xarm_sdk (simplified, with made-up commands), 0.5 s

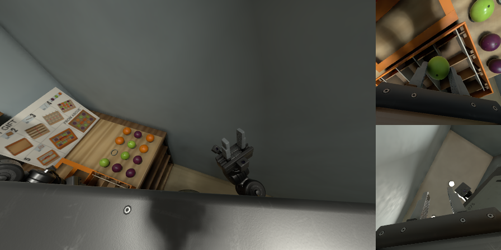R 285 -109 482, 18 30 94, -56 82 -15, 40. L 162 510 126, 0 1 -100, 50 -87 -1, 47. Base. Camera 120 4 782, 56 3 -83, 5 -100 0
right.set_servo_cartesian([285.0, -109.1, 481.8, -9.2, 18.0, 31.5])
right.set_gripper_position(311)
left.set_servo_cartesian([162.3, 510.4, 125.9, -179.6, 0.0, 29.8])
left.set_gripper_position(362)
base.move(0.0, 0.0, 0.0)

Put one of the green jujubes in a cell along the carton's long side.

right.set_servo_cartesian([285.6, -109.1, 481.6, -9.2, 18.0, 31.5])
left.set_servo_cartesian([137.1, 512.6, 120.4, -179.7, -0.1, 29.8])
left.set_gripper_position(320)
